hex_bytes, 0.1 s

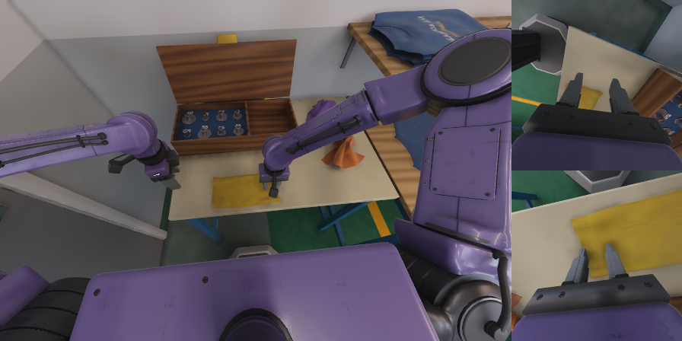R 58 588 275, 0 100 -1, -100 0 -10, 34. L -256 483 250, 1 100 0, -27 0 96, 50. Base. Head -6 60. Camera 607, 0 87 50, 100 0 0

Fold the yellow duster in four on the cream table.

801802812800800800A4680080080080080080078C800800800800800
